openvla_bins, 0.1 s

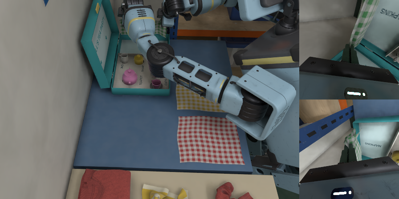R 60 -364 1404, -19 9 98, -3 99 -10, 2. L -116 -372 1406, -24 6 97, -4 100 -7, 2. Base. Camera 948, 0 -66 -75

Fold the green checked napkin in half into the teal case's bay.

128 130 129 128 129 129 0 128 130 129 128 128 128 1 128 128 128
